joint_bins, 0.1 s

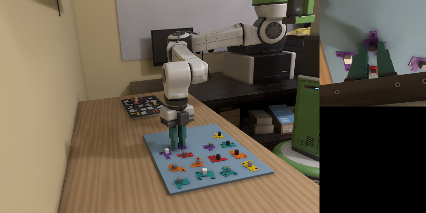R joints 30 85 -100 103 83 -82 -17, 856 135 27, 0 0 -100, -100 -1 0, 19. Torso joints 391. Base. Camera 1226 793 404, -41 -86 -32, -89 45 -6

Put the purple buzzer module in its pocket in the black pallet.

128 128 128 128 128 128 128 19 128 128 128 128
